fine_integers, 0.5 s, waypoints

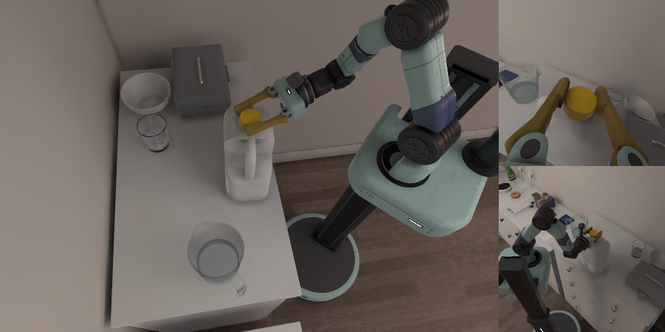R 199 -329 267, 83 -50 -26, -52 -85 0, 41. Camera 558 -91 832, -42 -25 -87, -58 81 4
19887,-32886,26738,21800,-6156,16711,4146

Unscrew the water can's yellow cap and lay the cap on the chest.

19864,-32752,26735,21807,-6157,16707,6558
